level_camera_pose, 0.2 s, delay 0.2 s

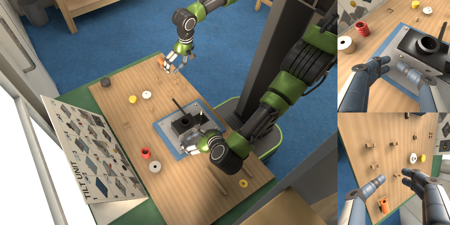R -15 796 765, -46 82 -34, -70 -58 -43, 33, tips 0 -26 146, 12 25 146, -12 24 147. L 40 824 415, -62 70 35, 50 2 87, 14, tips 0 16 145, 12 -15 147, -12 -15 147. Base. Camera 886, -3 83 56, 100 4 0
R496699441454582466430442457033t500500500i500500500m500500500 L510706354438570535550502587014t500500500i500500500m500500500 B500500500

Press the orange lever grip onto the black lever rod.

R488701466457586474427450453033 L511708354439571535550500587022m500484505
